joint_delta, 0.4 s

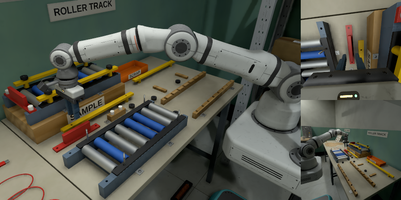R joints -41 66 38 0 76 -51, 626 493 117, 0 0 -100, 100 3 0, 28. Torso joints 539. Base. Camera -51 850 622, 55 -65 -52, -75 -66 2

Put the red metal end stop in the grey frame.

R499511502500487501500 B500500500
